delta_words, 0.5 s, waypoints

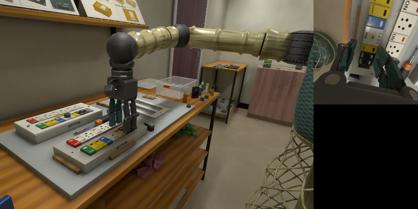R -97 266 552, 0 100 0, -81 0 59, 52. Base. Camera 1138, 2 34 94, 100 -5 0

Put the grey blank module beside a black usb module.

R right 88 down 8 away 106 cw 8 B500500500
